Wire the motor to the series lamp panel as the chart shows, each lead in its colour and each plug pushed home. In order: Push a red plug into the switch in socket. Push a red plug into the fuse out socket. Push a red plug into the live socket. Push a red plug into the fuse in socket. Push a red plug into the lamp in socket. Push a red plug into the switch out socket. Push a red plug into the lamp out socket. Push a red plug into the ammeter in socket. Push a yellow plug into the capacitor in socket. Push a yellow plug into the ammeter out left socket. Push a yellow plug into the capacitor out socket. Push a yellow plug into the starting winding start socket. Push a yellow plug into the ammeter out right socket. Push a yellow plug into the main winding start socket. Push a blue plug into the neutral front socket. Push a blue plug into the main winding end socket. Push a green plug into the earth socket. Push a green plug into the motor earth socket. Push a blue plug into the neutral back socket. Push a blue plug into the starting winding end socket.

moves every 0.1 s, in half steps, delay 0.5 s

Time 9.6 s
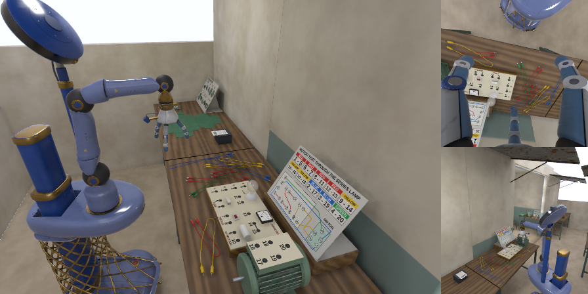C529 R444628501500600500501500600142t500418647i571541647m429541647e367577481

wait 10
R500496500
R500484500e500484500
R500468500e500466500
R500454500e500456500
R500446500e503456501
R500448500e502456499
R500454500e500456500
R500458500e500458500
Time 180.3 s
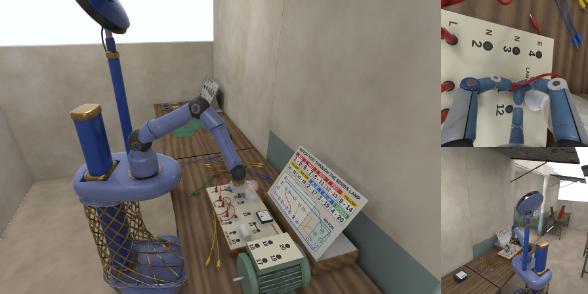C529 R527708509505590544600499491008t500486633i510506631m497510629e478592511

R501504493475510500500
R501504493486506499500
R500506496
hold
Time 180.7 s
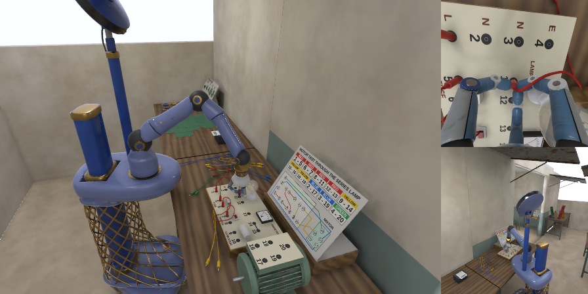C529 R527708508500599512599502483007t500486633i510507632m496508629e476591530

R499502498498500501500
hold
hold
R499500498t500508495i492493494m503495497
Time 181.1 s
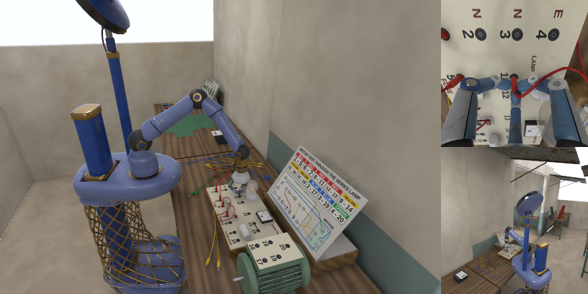C529 R528709507501600501598499479007t500486633i510508632m495506630e474592536

R500498500t500503497i497496497m498499500
R498492501t500497499i503500500m492502502
R496486502t500495500i506502501m490504503
R497484504i506502501m491504503
R499486503i505501500m495502501
Ri502500500
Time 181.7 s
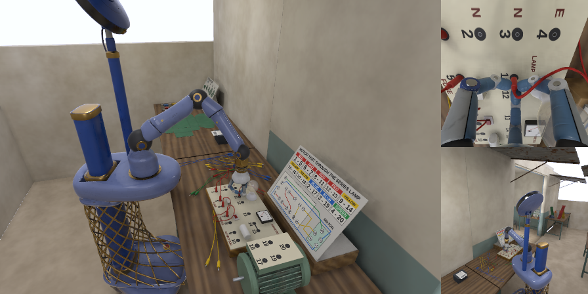C529 R528709507501600500598500479007t500486633i510508632m495506630e474592537

R498496501
Ri499500500
hold
hold
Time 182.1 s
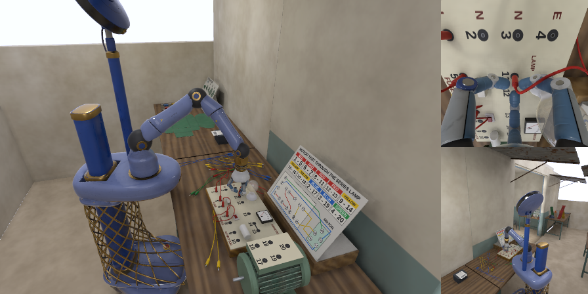C529 R527707508501600500598499479020t500482633i515509633m485509632e473591537

hold
hold
hold
hold
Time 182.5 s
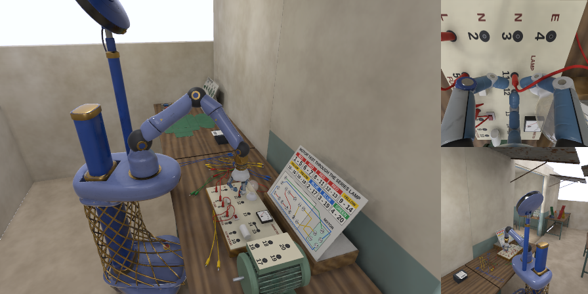C529 R527706508500600500598500479021t500481633i516509632m484509632e473590537

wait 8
R501500502t500502499i499499500m501500500e502506508
Rt500505499i496497500m504498500
R501502502t500505500
Rt500504500i496498500m504498500
Rt500504500i496498500m504498500
Rt500504500i496498500m504498500
R501500497t500504500i496497500m504498500
R500502496t500504500i496497500m504497500
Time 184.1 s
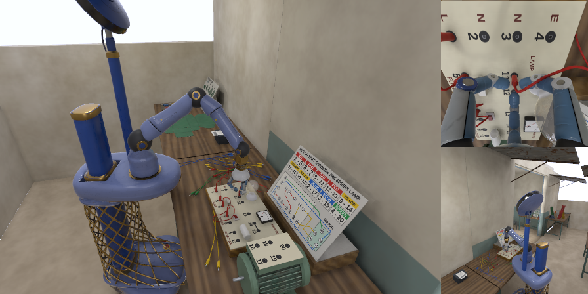C529 R527706508500600500598500479018t500483632i514508632m485509632e473591538

R500506496t500499500i500499500m504497500
R499512498t500500499i499499500m501500500
R500516500t500506497i492496495m506496495
R500518500t500511493i486493489m512493489
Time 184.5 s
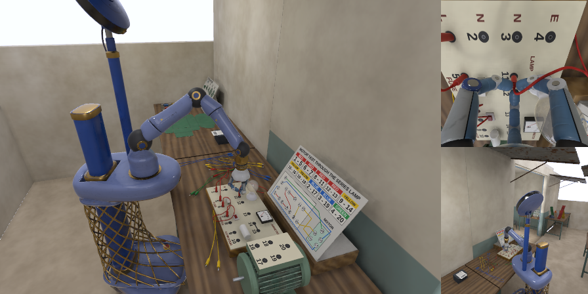C529 R527706508500600500598500479006t500489632i509505633m490506633e473591538

R500520500t500514491i482490485m517491485
R500518500
Rt500514491
hold
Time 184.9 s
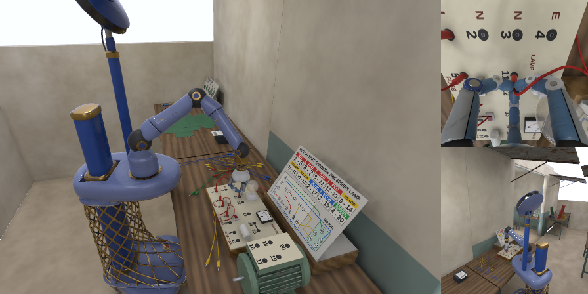C529 R527707508501600500598499479003t500490632i508504632m493504632e474592538

hold
R500508500t500511492i484491487m514492487
R500500500t500502497i494496494m504497494
R502496499t500491500i506503499m493504499
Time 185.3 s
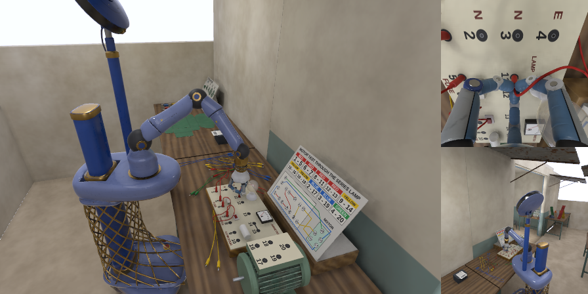C529 R527708508501600500598499479003t500490632i508505632m493504632e474592538

Rt500488501i511506500m488507500
R500494500t500488502i513508502m487508503
R500494500t500494501m493504502
R500488500i504502501
R500482500i500499500
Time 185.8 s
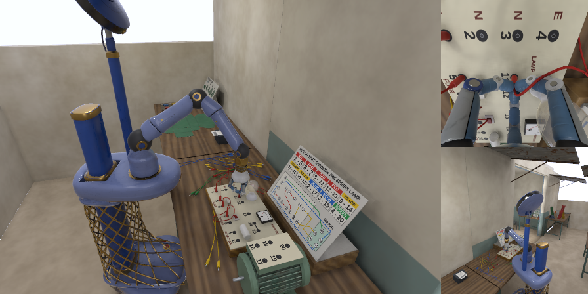C529 R527708508500600500598500479003t500490632i508505632m493504631e474592538

R498468501t500501500i499499500
R499454503500502500500
R500440509500508500500
R501432520501516502500
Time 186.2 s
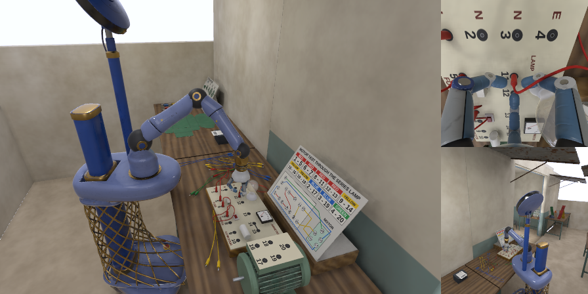C529 R527707508500600500598500479029t500477633i520512633m481511633e473591538

R501438540501530502500
R502452560500544500500e469494548
R504484580498558501500
R506518592498568501500
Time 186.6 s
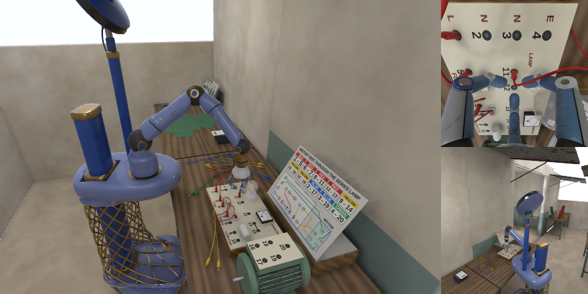C529 R527699508501600500597499477028t500478633i519511633m481511633e469586538

R505550595500574500500
R503570596500572500500
R504578593500572500500
R504580588501568497500
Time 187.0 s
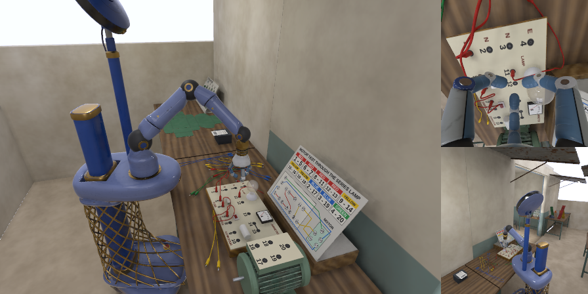C529 R527688516501600500591500458028t500478633i519511633m481511633e464583544

R503574573501558497500e499566548
R502562558502544499500
R502544538502528499500
R502526517501514497500
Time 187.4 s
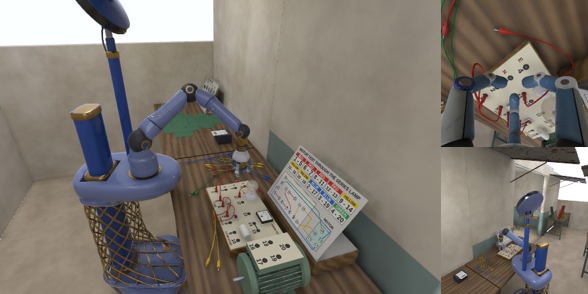C529 R529698538499600499552500415028t500478633i519511633m481511633e462596561

R501512506
R499504503
R500500500500500500500
R500500500
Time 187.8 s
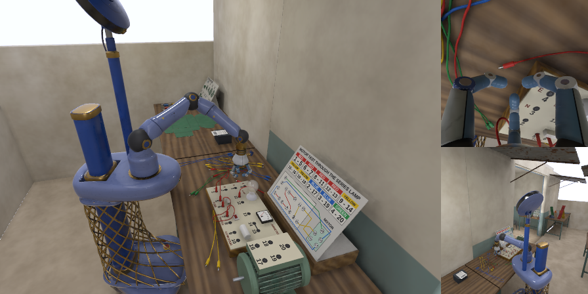C529 R529713553499600500516500401028t500478633i519511633m481511633e462608569

hold
hold
hold
Re507488487
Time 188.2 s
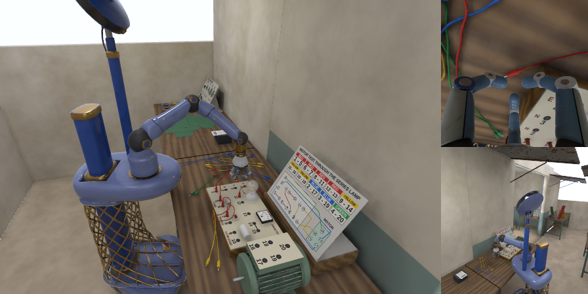C529 R529715555500600500512499401028t500478633i519511633m481511633e462609569

R499500498e517466464
Re525456448
Re526458443
Re525464441
Re526470438
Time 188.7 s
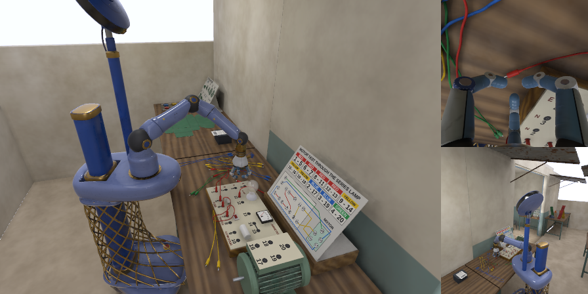C529 R529715555500600499512499401028t500478633i519511633m481511633e463608568

R500498500e526476438
Re524480442
Re519488451
hold
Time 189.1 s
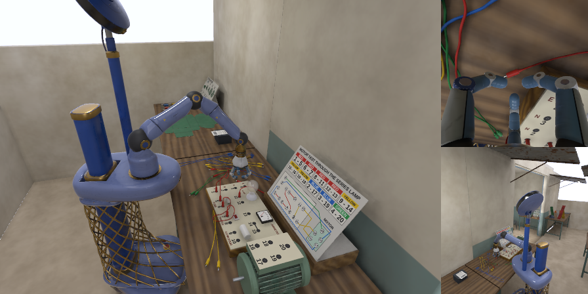C529 R529716554500600499512499401028t500478633i519511633m481511633e468599557

hold
hold
R500500500
hold
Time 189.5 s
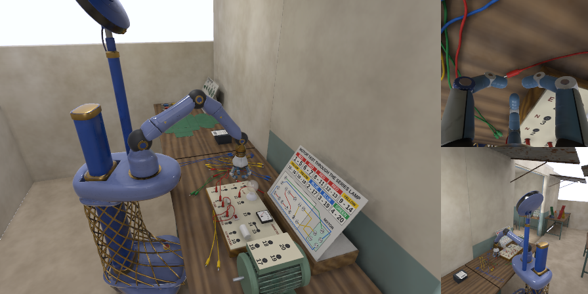C529 R529715555500600499512499401028t500478633i519511633m481511633e473595545

R500508500500504500500
R501518497500512500500
R503532494502518499500
R505542493503524501500
R503542494501520502500
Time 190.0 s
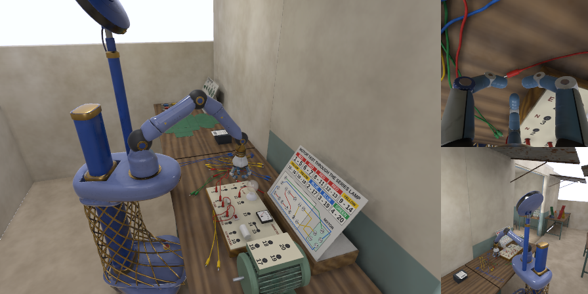C529 R529715555500600499512499401028t500478633i519511633m481511633e473595544

R502534495500512500500
R502528495
R503516496503504501500
R500508500i499505501
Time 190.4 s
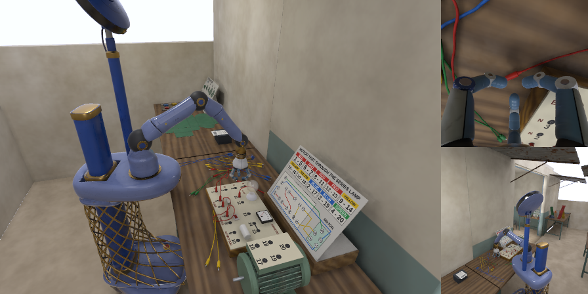C529 R530720554500600500502500400028t500478633i519511633m481511633e475600545

R501506502
R500506500i499506502
R498508496i500506503
R497508495
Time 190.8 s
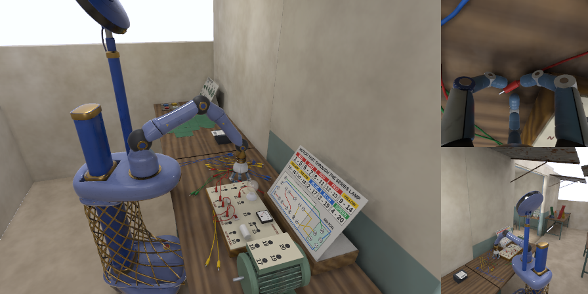C529 R531726554500600499495499400027t500478633i520507631m481511633e476604546

R494508494i501506503
Ri501506504
Ri501507504
Rt500499500
